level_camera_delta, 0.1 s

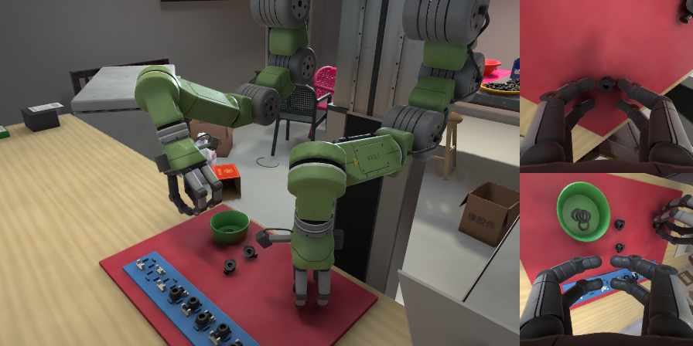R -115 399 614, 32 90 -30, 64 -44 -63, 10, tips 18 -13 131, 18 13 130, -18 13 131, -18 -13 131. L 88 480 494, 3 99 14, 3 -14 99, 33, tips 18 24 147, 18 -25 146, -18 -24 147, -18 24 147. Base. Camera 508, 0 45 89, 100 0 0

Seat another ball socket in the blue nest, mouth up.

R500500500t500500500i500500500m500500500r500501500 L500501503500500500480t500490500i500511500m500511500r500489500 B500500500
